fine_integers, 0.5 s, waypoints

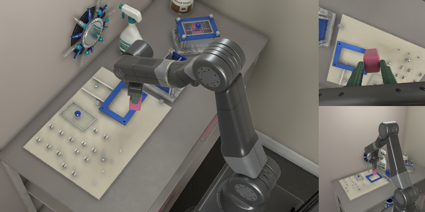R 554 -69 211, 0 1 -100, -47 88 0, 35. Base. Camera 78 642 1445, 26 -49 -83, -82 -57 8
55439,-6857,21058,-7601,30453,77,3476,0,0,0

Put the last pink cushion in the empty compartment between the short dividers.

58116,-26267,21404,-2695,31277,31,3317,1,4,0
